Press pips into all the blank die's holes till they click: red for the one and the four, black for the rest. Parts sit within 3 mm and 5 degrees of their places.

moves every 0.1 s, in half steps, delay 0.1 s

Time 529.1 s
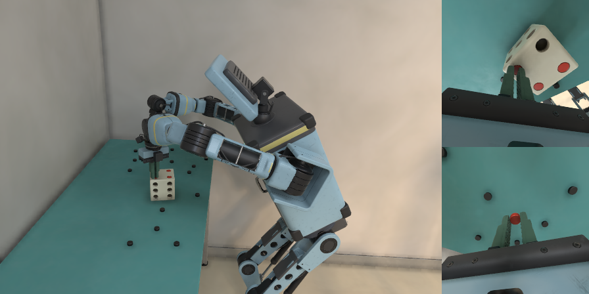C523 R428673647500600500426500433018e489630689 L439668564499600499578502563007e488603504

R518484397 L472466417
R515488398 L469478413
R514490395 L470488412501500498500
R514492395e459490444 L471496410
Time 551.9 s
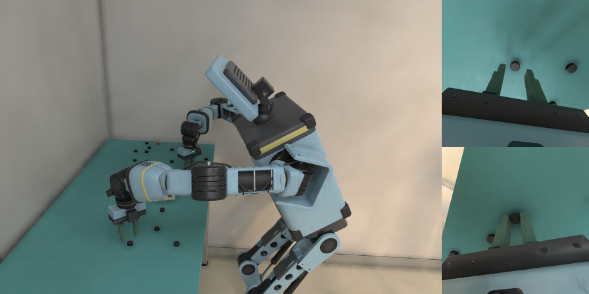C523 R469695630500600500428500430019e502633700 L432690493500600500578500563036e499616459

R485426459
R476424441
R470432429
R470444420
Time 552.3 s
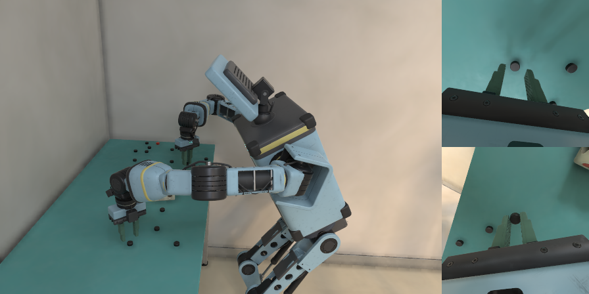C523 R465680620500600500428500430019e490627690 L432690493500600500578500563036e499616459

R468456415502500501500
R466468412e436470417
R463476408
R465488413
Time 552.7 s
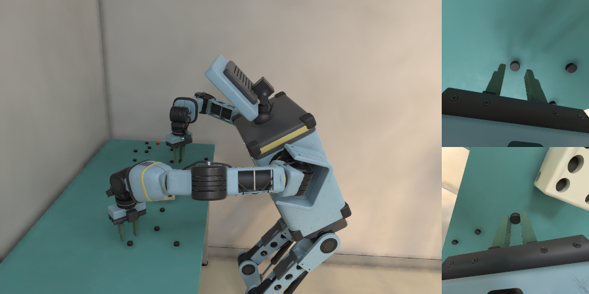C523 R457670601500600501428501430019e476621672 L432689493500600500578500563036e499615459

R469500422
R477504444
R487506467
R494504486
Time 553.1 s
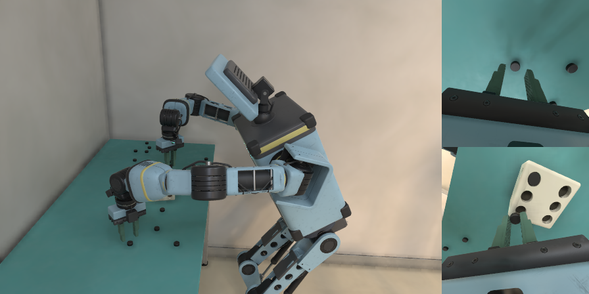C523 R451670586500600501428501430019e470621659 L432690492500600500578500563036e499616459

R497502496
R500500500498500499500
hold
hold
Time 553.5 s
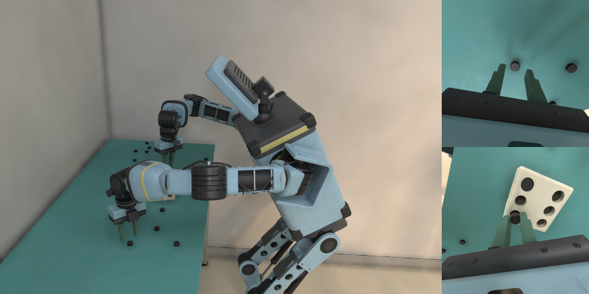C523 R451671585500600500428500430019e470621659 L432690493500600500578500563036e499616459

R500504500501500503500
R502508501
R502514501499508502500
R500516500500516500500
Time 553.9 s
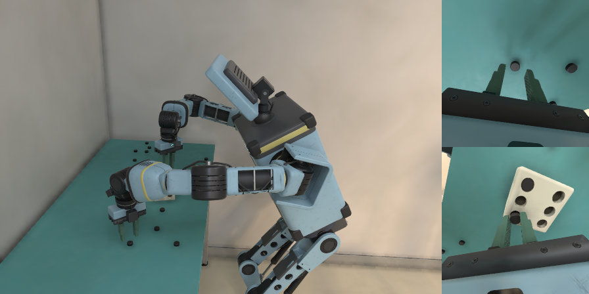C523 R451672585499600500428499431019e470622659 L432690493500600500578500563036e499616459

R500512500500526500500
R500508500500530500500
R500502500500520500500
hold
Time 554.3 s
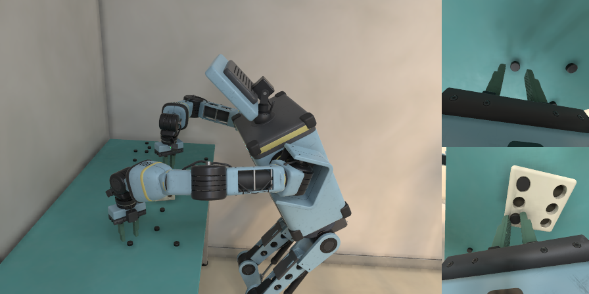C523 R451674585499600500416499445019e469622659 L432690493500600500578500563036e499616459

hold
R500500500500500500510
R500500500500500500506
hold
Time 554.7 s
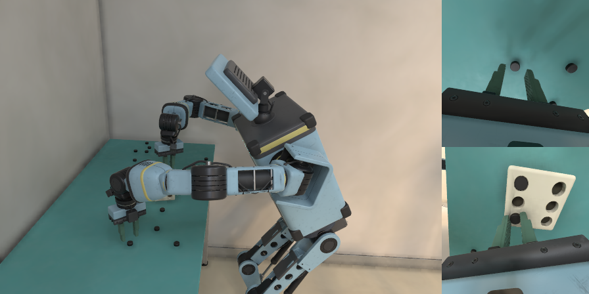C523 R451674585499600501416499447028e469622659 L432690493500600500578500563036e499616459

hold
hold
R500494500
R500490500500500500484
hold
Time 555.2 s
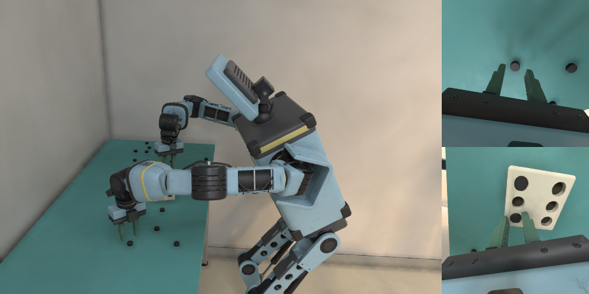C523 R451673585499600501416499446018e469622659 L432690493500600500578500563036e499616459

R500502500
R500512500
R500522500e500502500
R500524500
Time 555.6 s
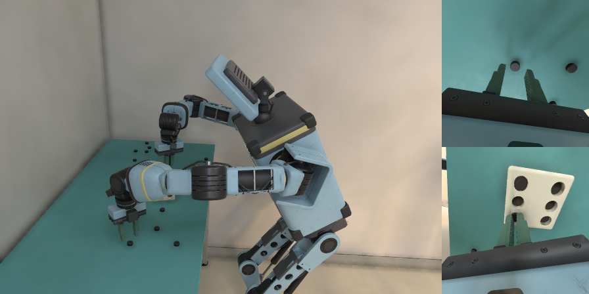C523 R451674585499600501416499446007e469622659 L432690493500600500578500563036e499615459

R500528500
R500516500
R496502504
R474488521 L498500499
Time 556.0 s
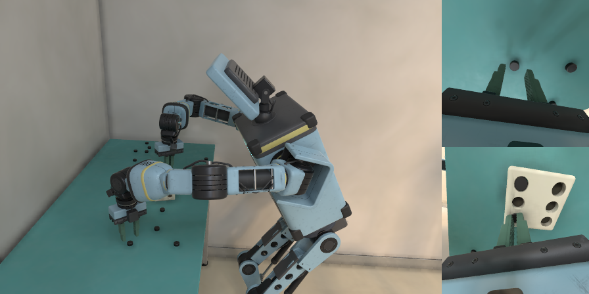C523 R451674585499600500416500446007e469621659 L432690493500600500578500563036e499616459

R448478541499500502529
R433482554
R426494559500500500500
R424504558
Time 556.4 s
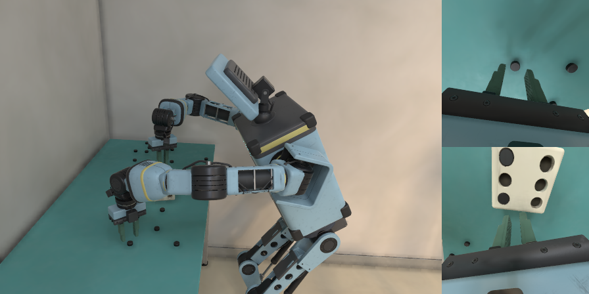C523 R440671594499600500416499446031e472622665 L432690493500600500578500563036e499615459

R424510558500500500500
R426516559
R426520559
R427526557
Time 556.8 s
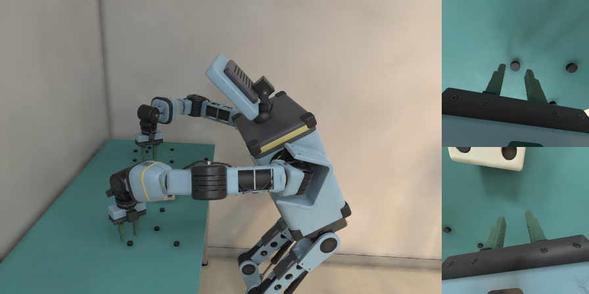C523 R423674608500600500416500446036e472624666 L432690493500600500578500563036e499615459

R430532557500500500500
R431538553
R432544551
R440550544
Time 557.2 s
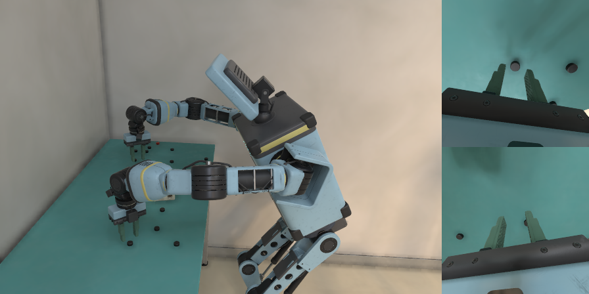C523 R408681620500600500416500446036e471628663 L432690493500600500578500563036e499615459

R453550537500500500500
R469540522
R483528512
R492514503
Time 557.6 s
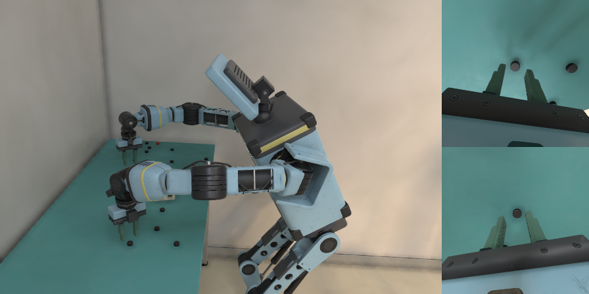C523 R399691628501600500416501446036e469633659 L432690493500600500578500563036e499615459

hold
hold
hold
R501518503
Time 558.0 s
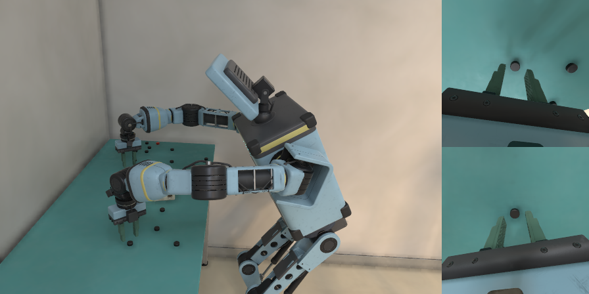C523 R398692628500600500416500446036e469633658 L432690493500600500578500563036e499615459

R501534503
R501532503
R500518500
R500510500
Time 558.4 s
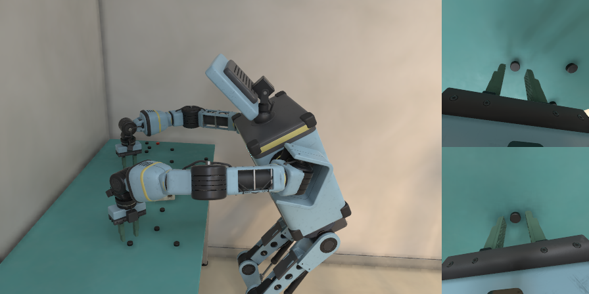C523 R398698629500600500416500446036e469636659 L432690493500600500578500563036e499615459

hold
hold
R500500500500500500473
hold
hold
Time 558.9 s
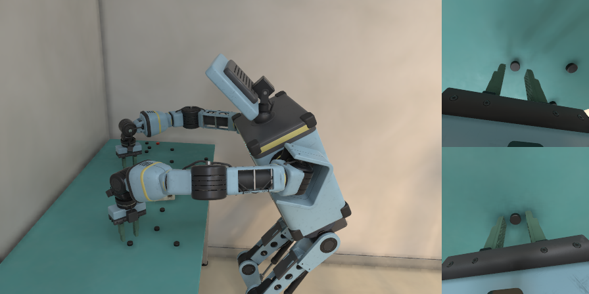C523 R398699629500600500416500446030e469636658 L432690493500600500578500563036e499615459

hold
R500496500
R500484500
R504466497
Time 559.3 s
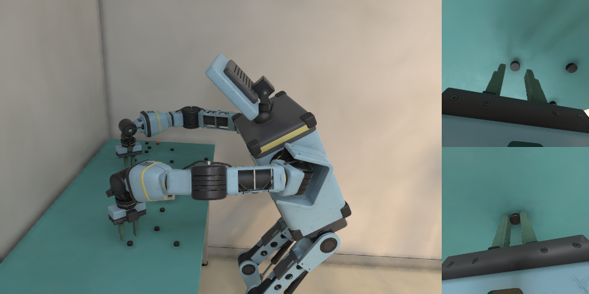C523 R398698629500600500416500446019e469635659 L432690493500600500578500563036e499615459

R518444482e505466513
R532428462
R545426449
R552436441
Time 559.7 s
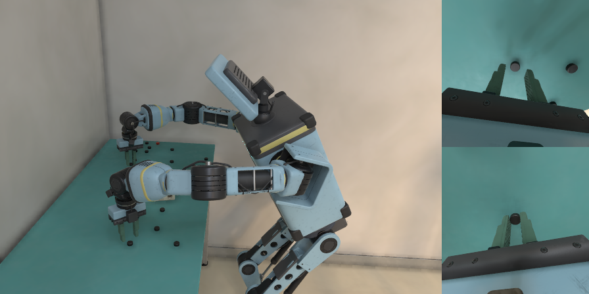C523 R403685623500600500416500446019e470628662 L432690493500600500578500563036e499616459

R557448435
R560456429
R561464427500500500500
R563472426
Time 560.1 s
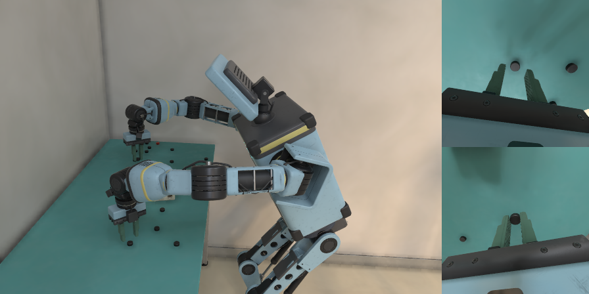C523 R416673608500600500416500446019e470623661 L432690493500600500578500563036e499616459

R564480425
R564488425
R562496428e490490471
R554504435e492488471
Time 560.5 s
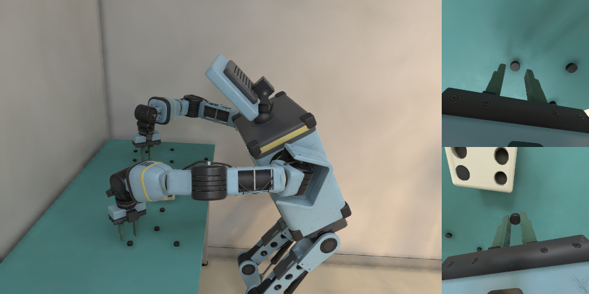C523 R430669591500600500416500446019e468621656 L432690493500600500578500563036e499616459

R538506454e492498476
R522506473e495502487 Le502494501
R510504489
R502498496
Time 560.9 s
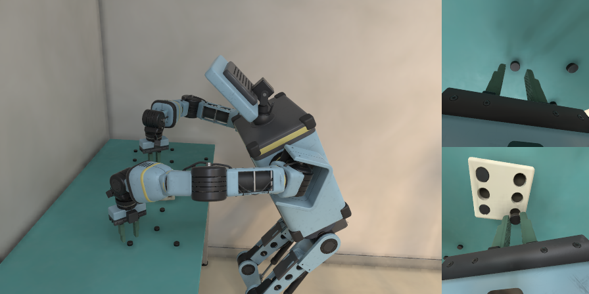C523 R437670582500600500416500446019e467620652 L432690492500600500578500563036e499615459

hold
hold
R498504499 L500508500
R498510499502502501500 L500516500
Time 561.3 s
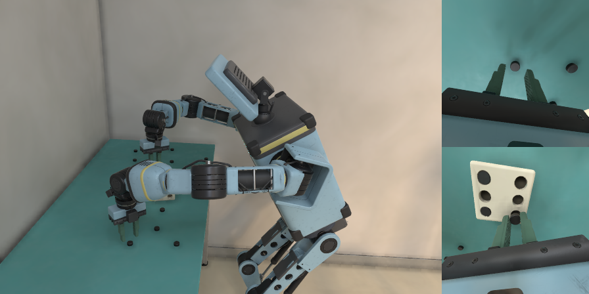C523 R437670582500600500416500446019e467620652 L432690493500600500578500563036e499615459

R498516499502508501500 L500522500
R500516500500516500500 L500522500
R500512500500526500500 L501518498
R500506500500530500500 L500510500
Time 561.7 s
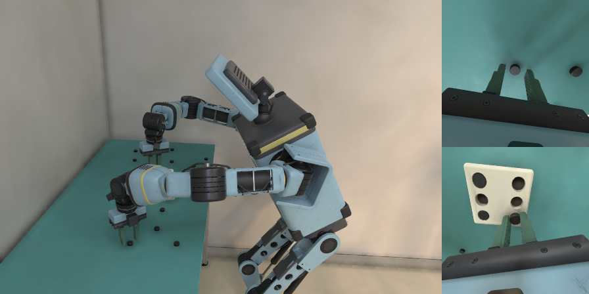C523 R437673582500600501411500454019e467622652 L432695493500600500578500563036e498618459

R500504500500520500500 L500506500
hold
hold
hold
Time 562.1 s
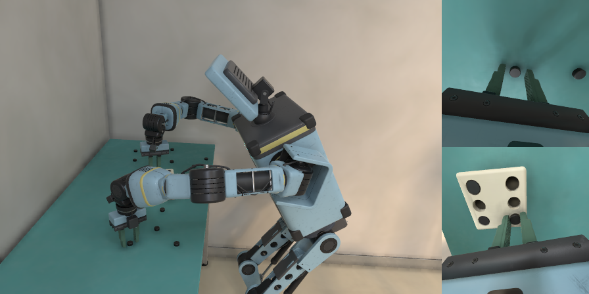C523 R437674582500600501406500465019e467622652 L432696493500600500578500563036e498618459

R500500500500500500510
R500500500500500500506
hold
hold
